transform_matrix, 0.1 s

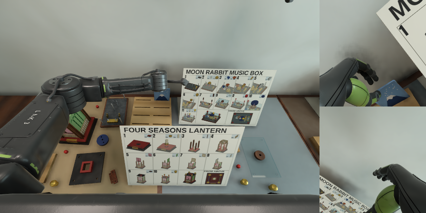R 530 -291 571, -1 0 -100, 100 0 -1, 96, tips 15 -12 123, 21 106 124, 4 106 125, -13 107 122, -28 104 102. L 606 -14 144, 21 0 -98, -98 2 -21, 20, tips 15 -29 124, 24 -64 125, 7 -64 125, -10 -40 66, -22 -39 59. Base. Head 0 55. Camera 97 -2 682, 57 0 -82, 0 -100 0
right matrix: -0.001 1.000 -0.006 0.530 1.000 0.001 0.000 -0.291 0.000 -0.006 -1.000 0.571; gripper: 0.096; thumb: 0.015 -0.012 0.123; index: 0.021 0.106 0.124; middle: 0.004 0.106 0.125; ring: -0.013 0.107 0.122; little: -0.028 0.104 0.102
left matrix: -0.022 -0.978 0.206 0.606 -1.000 0.022 -0.002 -0.014 -0.002 -0.206 -0.979 0.144; gripper: 0.020; thumb: 0.015 -0.029 0.124; index: 0.024 -0.064 0.125; middle: 0.007 -0.064 0.125; ring: -0.010 -0.040 0.066; little: -0.022 -0.039 0.059
base: 0.000 0.000 0.000
head: 0.001 0.960

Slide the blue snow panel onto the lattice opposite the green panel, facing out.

right matrix: -0.001 1.000 -0.006 0.530 1.000 0.001 -0.001 -0.291 -0.001 -0.006 -1.000 0.571
left matrix: -0.021 -0.979 0.203 0.607 -1.000 0.021 -0.002 -0.014 -0.002 -0.203 -0.979 0.139; little: -0.021 -0.039 0.059
head: -0.002 0.958
